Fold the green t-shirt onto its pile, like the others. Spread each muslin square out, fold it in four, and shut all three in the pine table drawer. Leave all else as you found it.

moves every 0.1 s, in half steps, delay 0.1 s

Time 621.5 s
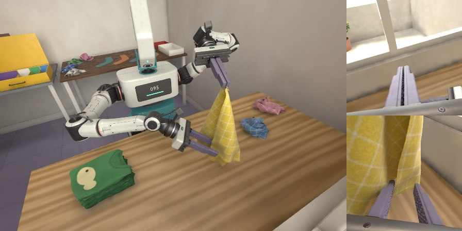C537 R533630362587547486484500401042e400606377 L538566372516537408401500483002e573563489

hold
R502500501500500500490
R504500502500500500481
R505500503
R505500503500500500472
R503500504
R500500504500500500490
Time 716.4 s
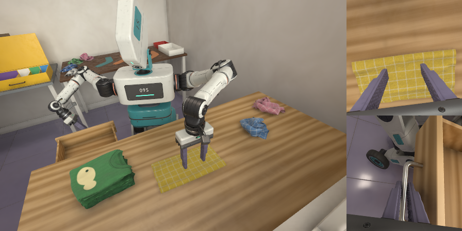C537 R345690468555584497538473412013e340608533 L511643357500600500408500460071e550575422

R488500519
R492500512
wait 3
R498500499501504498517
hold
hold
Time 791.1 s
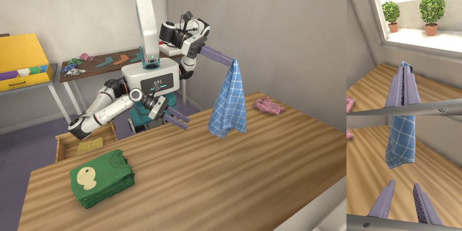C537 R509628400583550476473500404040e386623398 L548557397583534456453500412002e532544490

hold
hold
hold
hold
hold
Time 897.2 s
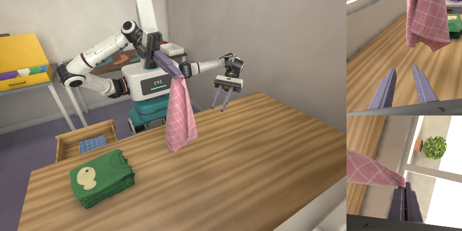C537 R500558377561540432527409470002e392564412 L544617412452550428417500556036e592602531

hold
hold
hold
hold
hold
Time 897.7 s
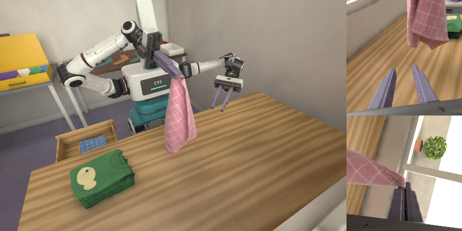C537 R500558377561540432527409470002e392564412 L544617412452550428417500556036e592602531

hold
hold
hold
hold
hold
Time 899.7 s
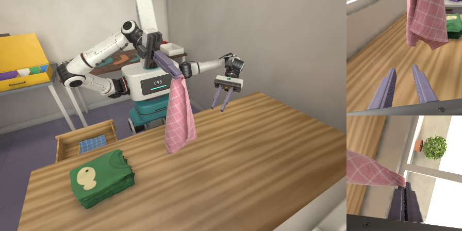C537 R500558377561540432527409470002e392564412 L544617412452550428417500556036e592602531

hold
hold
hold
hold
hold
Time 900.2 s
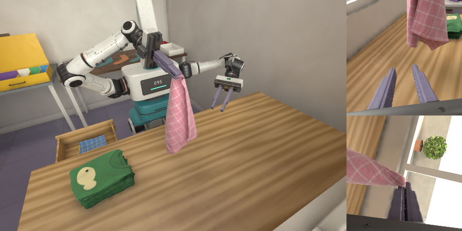C537 R500558377561540432527409470002e392564412 L544617412452550428417500556036e592602531

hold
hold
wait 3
L499500502500502500500
R501500503500496500500
R501500503500494500500 L499498502500502500500
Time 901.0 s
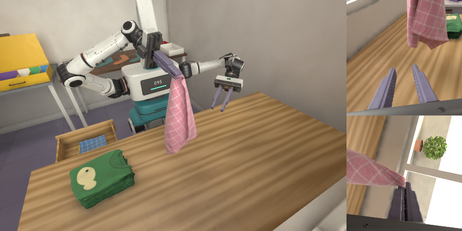C537 R500558377561540432527409470002e392564412 L543617412451550428417500556036e592602531

R499500502500492500500 L497498501500504500500
R499500502500490500500 L496498503497504501500
R501500503500488500500 L496498503499504502500
R500500504500486500500 L496496504499506502500
R500500504500484500500 L494496504499506502500
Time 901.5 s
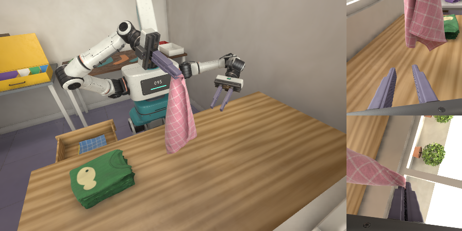C537 R500558378567541437530409472002e390566410 L543616412449549429419500559036e592603531

R500500504500482500500 L495496506499506502500
R502500505501480498500 L493494505499508502500
R501500507501480498500 L493494505497508501500
R501500507498478499500 L492494507497508501500
R500498509498476499500 L494494508499510502500
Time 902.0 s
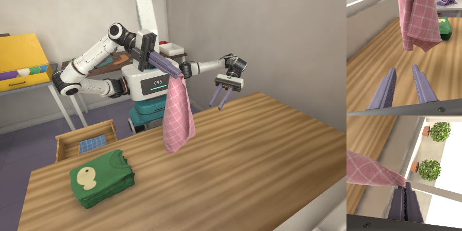C537 R500558379576540450533408477002e386572408 L541615414443547432423500564036e592603531

R500500509500476500500 L492494507499510502500
R502500510500474500500 L490494506499510502500e500496496
R501500512501474498500 L491494509499510502500e499492497
R499500511501474498500 L492492507496510503500e500500496
R500500513498472499500 L492492507496512503500e501504494
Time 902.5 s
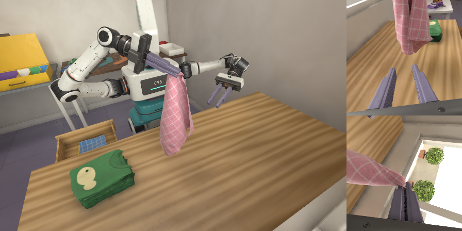C537 R500558382586539469537408486002e383578405 L539613416437546437429499571036e592603530

R500500513500472500500 L491494509499512502500
R499502511500474500500 L489494508499510502500
R500500513500474500500 L491494509498510504500
R500500513500474500500 L491492509498512504500
R502500514501474498500 L492492507499512502500
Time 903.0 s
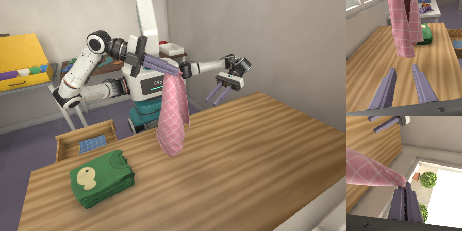C537 R500558385592539491539408496002e385583402 L536611418430543443437499578036e592603528

R500502513501474498500 L492494507497510501500
R500500513500476500500 L491494509497510501500
R500500513500478500500 L494492508499510502500
R501500512500478500500 L492492507498508504500
R501500512500478500500 L492494507498508504500
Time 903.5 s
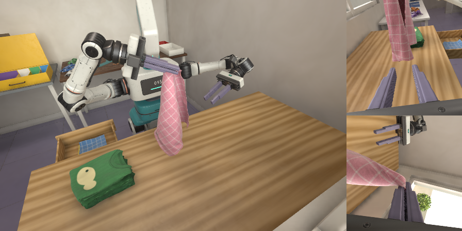C537 R500558389591538513538408505002e390586400 L534609420424541450445499584036e592604526

R501500512500480500500 L494496508499508502500
R501500512500482500500 L495496506499508502500
R499500511500484500500 L496496504499508502500
R500500509500484500500 L496496504499508502500
R501500507500486500500 L496496504
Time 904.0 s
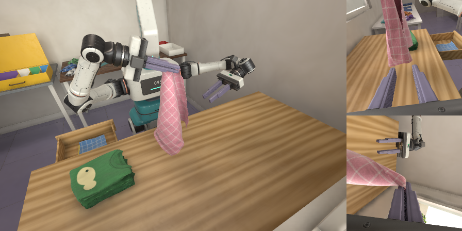C537 R500558392588538530536407512002e397587398 L533608422419539455452499587036e592604524

R501500507500488500500 L496496504498504499500
R499500506498490499500 L496496504498504499500
R500500504500492500500 L496498503499504502500
R500500504500494500500 L499498502
L499498502500502500500
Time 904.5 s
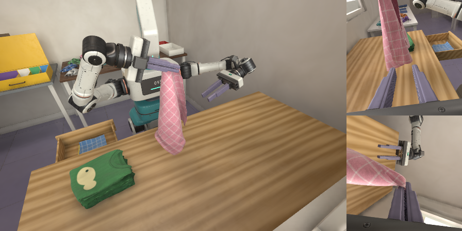C537 R500558394584538539534407516002e402587398 L531607423417538459455500590036e592604523

hold
hold
hold
hold
hold
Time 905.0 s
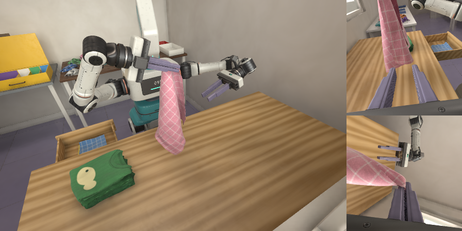C537 R500558394583538540534407516002e402587398 L531607423417538459456500590036e592604522

hold
hold
hold
hold
hold
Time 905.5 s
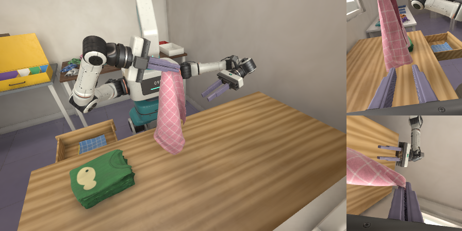C537 R500558394583538540534407516002e402587398 L531607423417538459456500590036e592604522

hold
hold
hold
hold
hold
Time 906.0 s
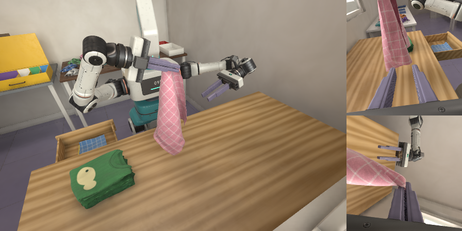C537 R500558394584538540534407516002e402587398 L531607423417538459456500590036e592604522

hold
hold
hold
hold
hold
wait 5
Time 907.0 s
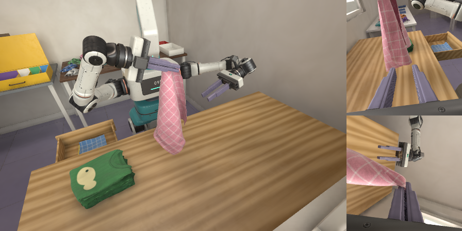C537 R500558394584538540534407516002e402587398 L531607423417538459456500590036e592604523

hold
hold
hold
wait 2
L490494497499498502497
L479488496499496502500
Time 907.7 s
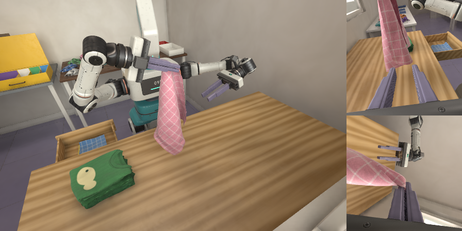C537 R500558394584538540534407516002e402587398 L531607423417538459456500590036e592604523

L468482493499492502500
L460476491498490504500
L454472488498490504500
L448468487498488504500
L444466487496486503500e496474496
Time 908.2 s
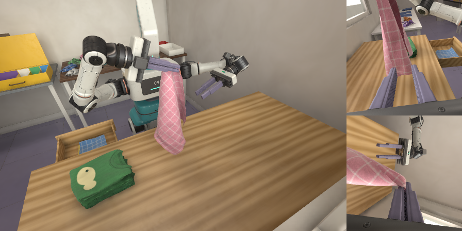C537 R500558394583538540534407516002e402587398 L522602421419535453450500587033e592602522

L441466488496486504500
L444466487497486505500
L448468487498488504500
L452470489496490503500
L458474490498490504497
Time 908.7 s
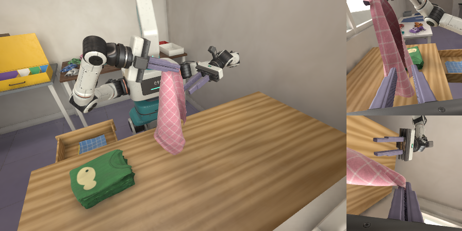C537 R500558394583538540534407516002e402587398 L507592418424532443440500580033e590595520

L465480494498492504500
L475486496499494502500
L487492498
hold
hold
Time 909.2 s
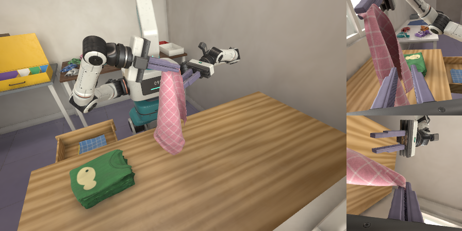C537 R500557394583538540534407516002e402587398 L498587416428530437434500576030e589589517

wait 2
L488506487
L476510477
L468512470
L467512472
L469512473e488478471
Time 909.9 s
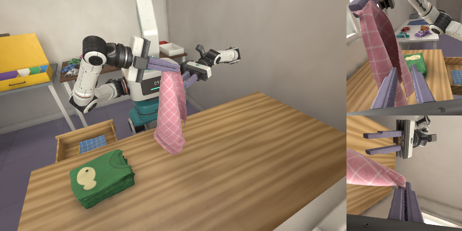C537 R500558394584538540534407516002e402587398 L494589412428530438435500576030e587587512

L471512474
L472512475
L475512478
L479514485500504500500
L481516493498510499495
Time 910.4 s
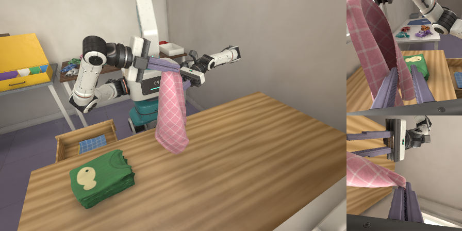C537 R500558394583538540534407516002e402587398 L486593405428530438435500576030e584583503

L487524504499514502500
L493530514499514502490
L500536518500514500500
L502536519500514500500
L501524512
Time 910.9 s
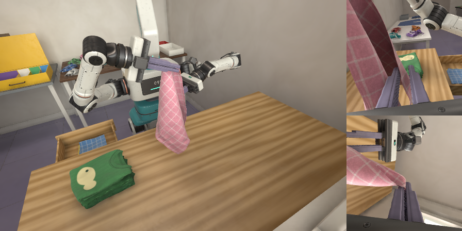C537 R500557394584538540534407516002e402587398 L483600407421529446444500583020e585592499

L500508504
hold
hold
hold
hold
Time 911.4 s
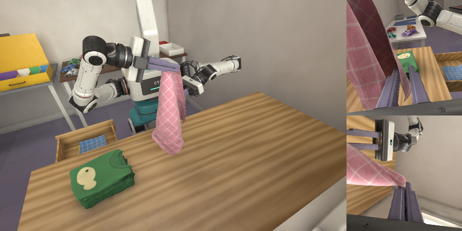C537 R500558394584538540534407516002e402587398 L483603408419529449447500585020e586596499

hold
hold
hold
hold
hold
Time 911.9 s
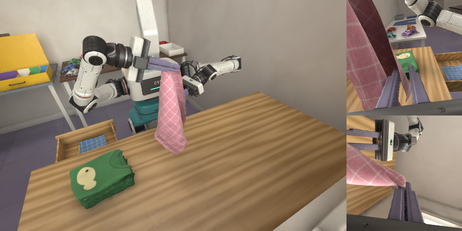C537 R500558394584538540534407516002e402587398 L483603408419529449447500585020e586596499

hold
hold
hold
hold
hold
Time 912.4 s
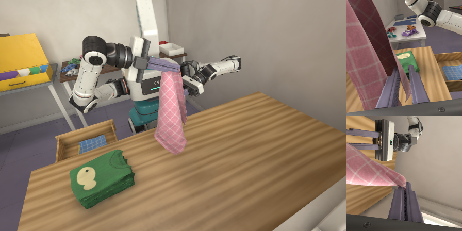C537 R500558394583538540534407516002e402587398 L483603408419529449447500585020e586596499

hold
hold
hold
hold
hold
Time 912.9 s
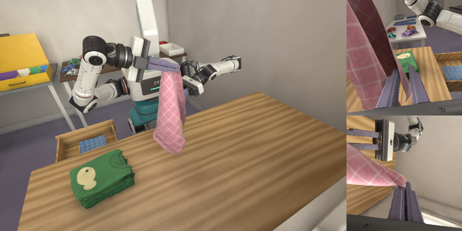C537 R500558394584538540534407516002e402587398 L483603408419529449447500585020e586596499

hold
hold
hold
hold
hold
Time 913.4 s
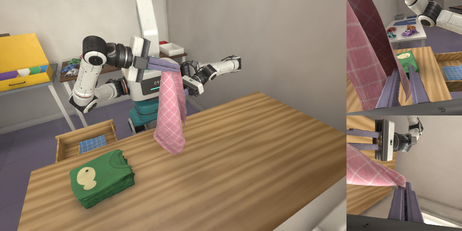C537 R500558394584538540534407516002e402587398 L483603408419529449447500585020e586596499

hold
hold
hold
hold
L504512504
L507526508
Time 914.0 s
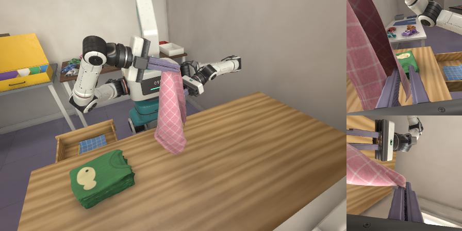C537 R500558394584538540534407516002e402587398 L483603408419529449447500585020e586596499

L510532512
L510530512
L508528511
L507526508
L504516504
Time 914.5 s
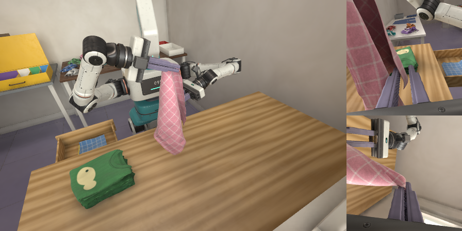C537 R500557394584538540534407516002e402587398 L485610411419529449447500585020e588600502

hold
hold
L503498499500500500494
L504498500500500500480
hold
L502500501
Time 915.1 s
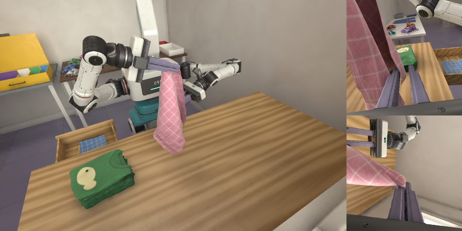C537 R500558394584538540534407516002e402587398 L486612411419529449447500585012e589602503

hold
hold
hold
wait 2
R499500497502504501500 L504498500500500496500
R496500494501508503500 L509496500501500494500
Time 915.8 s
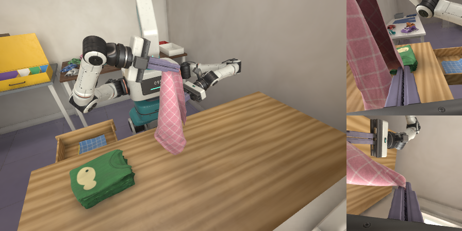C537 R500558394584538540534407516002e402587398 L487612411419529449447500585002e589602504

R495500493500512504500 L512494499502498492500
R494498490499514506500e478486507 L512494499501498489500
R494498490499514506500 L514492498499498488500
R492500489499516506500 L516492499501498489500
R491502487498518508500 L516492499502496487500
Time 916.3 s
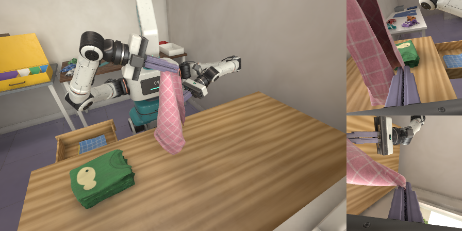C537 R499557392586541531540409512002e398584399 L490611411422536448446504584002e588598505

R489502486500520509500 L516492499501498485500
R487502487500522509500 L518490500501498485500
R486504484500522509500 L521488499501496485500
R483504485500522509500 L522488500502496483500e492466507
R481506484499524511500 L522488500502496483500
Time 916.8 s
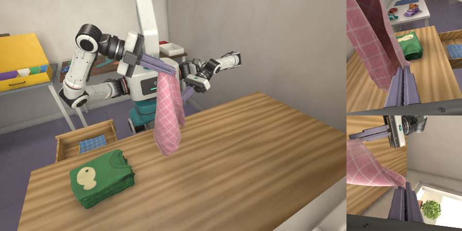C537 R496558388586548514548412504002e392581401 L495608411429546447445510583002e587591506

R480508483499526511500 L522488500500496482500
R479510485499528511500 L525486499501496480500
R476514486498528513500 L525486499502496479500
R474516485500528513500 L525486499501496480500
R474516485501528512500 L528486498501496480500
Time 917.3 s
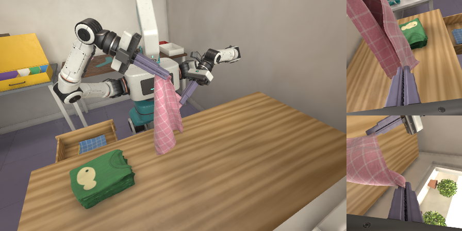C537 R490561384582557492556418491002e386578405 L501605411440559445444519581002e585583507

R473520486500528513500 L528486498502496479500
R472522488500530513500 L527486500502496479500
R472524488498530513500 L527484500502496479500
R473526491498530513500 L528484498502496479500
R474528494500530513500 L528484498502494479500
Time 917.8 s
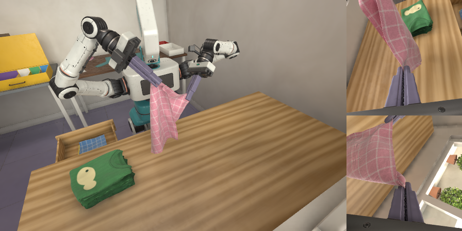C537 R483566380570565471561424475002e382574408 L509600411455570444446529579002e582576507

R478526495500530513500e495480515 L527484500502494479500
R479526496500530513500 L529484501501496480500
R480528499501528512500 L527484500501496480500
R484530501501528512500 L528484498501496480500
R484526501499528511500 L525482499501496480500e481472502
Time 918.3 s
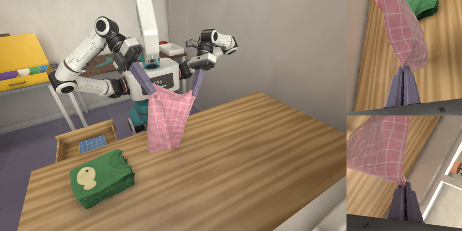C537 R476574379551573454560431458002e381570411 L517596411471578444449538577002e577570506

R487524503498526513500 L524484501501496480500
R489524504501526512500 L525486499501496480500
R494522504501526512500 L523486498501496480500
R496520504499524511500 L522486500500496482500
R495518506500522509500 L520486501501496485500
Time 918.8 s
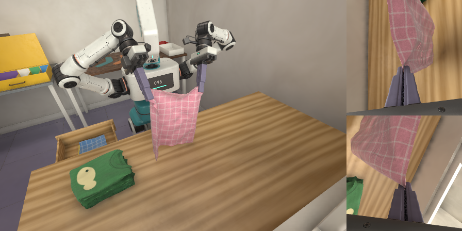C537 R473581379530577443554437444002e387565413 L523592411488582444454546576002e573563506

R495516506501522507500 L521486499501498485500
R496516504500520509500 L519488498501498485500
R497514505500518509500e525480513 L518490500500498487500
R499510506499516506500e522476518 L517490502501496489500
R500508504499516506500e520478517 L513490500501498489500
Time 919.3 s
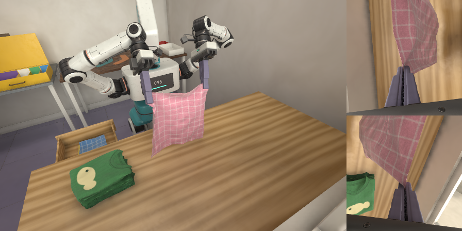C537 R472585381512578439547441434002e394560415 L529588411501583444459551576002e569560505

R500508504499514506500e521480515 L512490499501498489500
R500508504500512504500e520484514 L512492499500498491500
R500506504501510503500e516486513 L511494501499498493500
R501502503501506503500
L500498500501500498500
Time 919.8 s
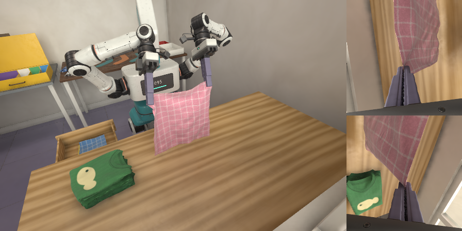C537 R472587382500578438541443429002e400555419 L532586411509583445462554575002e567557505

hold
hold
L500500500
hold
hold
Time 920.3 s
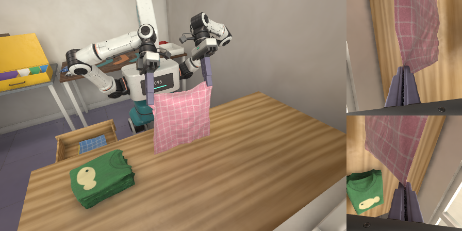C537 R472587382499578438541444428002e400554419 L532586411510583445462554575002e567557505

hold
hold
R502500487498500499500e498498504 L505500491498500499500
R505500476e499494506 L509500478
R508500466496500498500e501494507 L514500469496500498500
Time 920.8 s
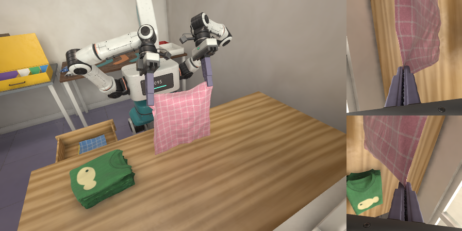C537 R472587380499578437541443429002e400554419 L533586409510583445462555575002e567557504

R511500461495500497500e504498502 L517500462495500497500
R513498453495498497500 L519500454495500497500
R515498445495498497500 L522498448492498498500
R516500437493500496500 L525500441493498496500
R522498435491498495500 L527498438491500495500
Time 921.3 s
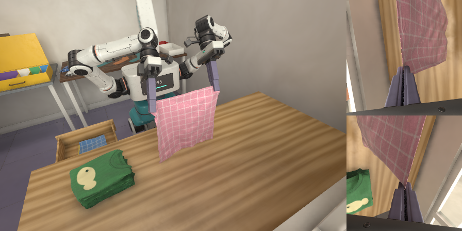C537 R476587368501575434540440431002e402555419 L538586397512580441463559572002e565558499

R524498431490498497500 L529500434491500495500e488506471
R525498429490500497500 L530498432490500497500e486506470
R529498429491500495500 L530500432490500497500
R531500430491498495500 L531500430491500495500
R530502432493498496500 L532502433491498495500
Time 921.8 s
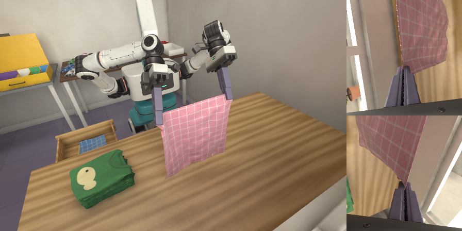C537 R483587349504570429538434436002e409559415 L546586379514575436465565568002e562561489

R528502436493498496500 L530502437492498498500
R528502440490498497500 L527504442492500498500
R525504446492498498500 L524504447493500496500
R520504452495500497500 L522504453493500496500
R517504457495500497500 L519504458495498497500
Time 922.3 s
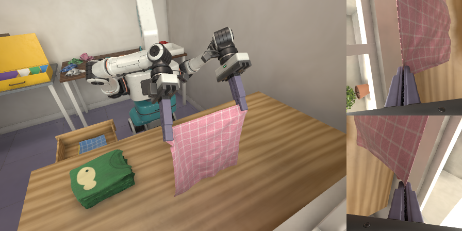C537 R490588332506566425538429440002e419564412 L553587363516571431466570564002e557565479

R517504466495498497500 L514504467495498497500
R511502474 L512502477
R506500488496500498500 L506500488
hold
hold
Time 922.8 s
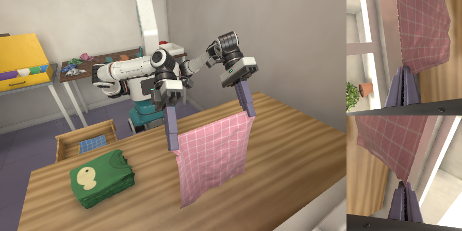C537 R493589326507563423537427443002e424567411 L556588356518569430467572561002e554568473

hold
hold
hold
hold
hold
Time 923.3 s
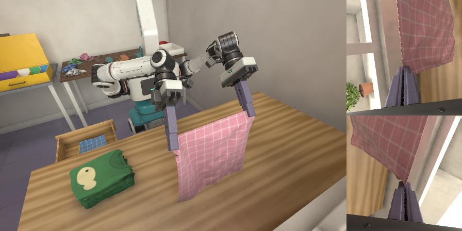C537 R493588326507563423537426443002e424567410 L556588356518569430467572561002e554568473

hold
hold
hold
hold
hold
